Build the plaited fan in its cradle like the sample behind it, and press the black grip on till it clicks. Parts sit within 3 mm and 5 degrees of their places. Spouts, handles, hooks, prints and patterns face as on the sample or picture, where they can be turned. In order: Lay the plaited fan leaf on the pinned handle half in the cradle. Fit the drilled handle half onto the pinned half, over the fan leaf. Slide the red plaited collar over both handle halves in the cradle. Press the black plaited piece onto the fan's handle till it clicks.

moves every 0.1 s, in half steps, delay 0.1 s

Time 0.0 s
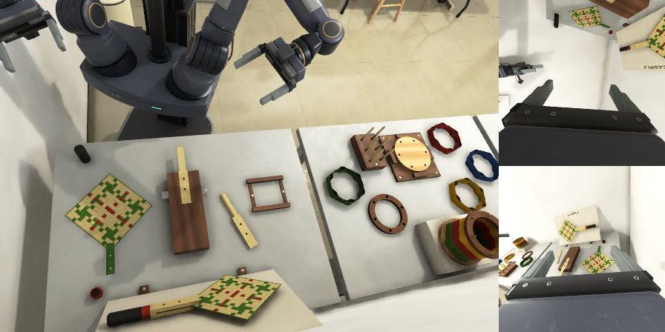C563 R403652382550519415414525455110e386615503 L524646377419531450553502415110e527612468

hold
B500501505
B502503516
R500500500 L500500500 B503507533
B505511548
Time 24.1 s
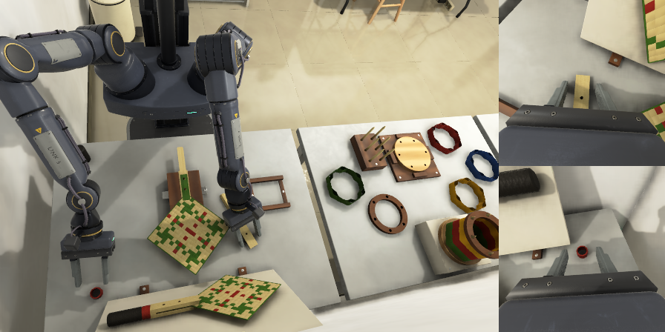C563 R438725268509561422401500489053e397640365 L542736302534577446415500447047e504635386

L504498503500500500467
hold
hold
L499498503
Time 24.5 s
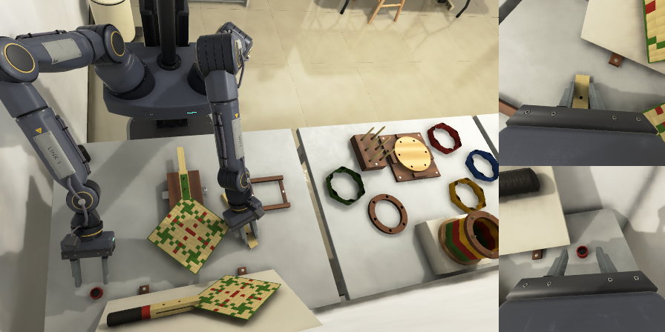C563 R438725268509561422401500489053e397640365 L542736302534577446415500447027e504635386

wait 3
L501486502
L499470503
L494446506500502500500
L485430510500504500500
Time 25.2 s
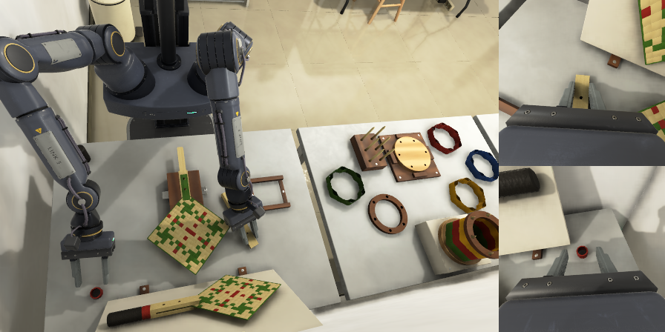C563 R438725268509561422401500489053e397640365 L542733302534577446415500447027e505633387

L456432528500508500500
L426450545500514500500
L407466555500518500500
L402472558500520500500
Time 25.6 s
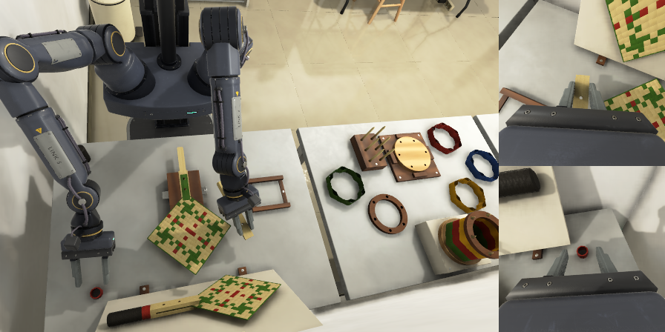C563 R438725268509561422401500489053e397640365 L531720308530577443411500454027e502621400

L402480558500520500500
L401484561500520500500
L401488561500520500500
L405492559500518500500
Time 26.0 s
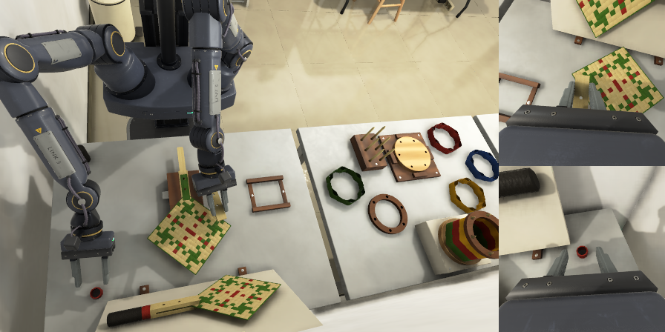C563 R438725268509561422401500489053e397640365 L511716320522577439406500467027e492616413

L406496558500518500500
L418502550500516500500
L444516535500512500500
L474528519
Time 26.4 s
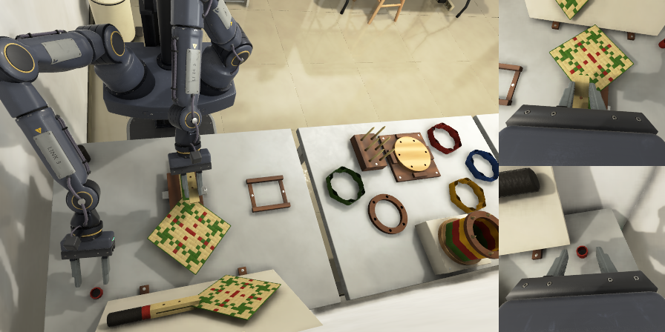C563 R438725268509561422401500489053e397640365 L493716330514576437402500478027e482615422

L492528507
L499520503
L501510502
L504504503
